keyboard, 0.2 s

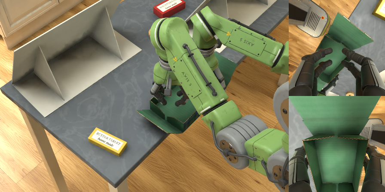R 150 977 831, 0 100 0, 75 0 -66, 126, tips 19 -80 143, 18 77 145, -18 77 145, -18 -84 141. L 55 909 723, 5 100 2, -99 4 16, 23, tips 18 20 146, 18 -19 145, -18 -20 146, -18 20 146. Base. Camera 1008, -2 78 63, 100 3 0

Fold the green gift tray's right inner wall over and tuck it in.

R> thumb 0 1 1 index 0 -4 2 middle 0 -5 2 ring 0 4 2 L> a12 r9 s19 q8 l1 z5
